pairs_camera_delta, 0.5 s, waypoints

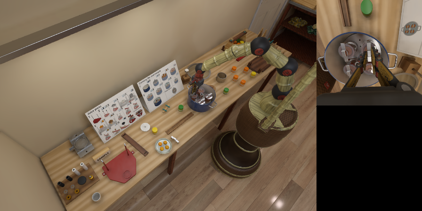R 314 -115 1678, -1 58 82, -63 -64 44, 13. Base. Camera 1435, 0 -57 -82

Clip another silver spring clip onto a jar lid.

position x=+0 y=+4 z=+6 rotation rx=+0.0 ry=-0.1 rz=+0.0 grip=-13 | base forward=+0 left=+0 turn_left=+0.0
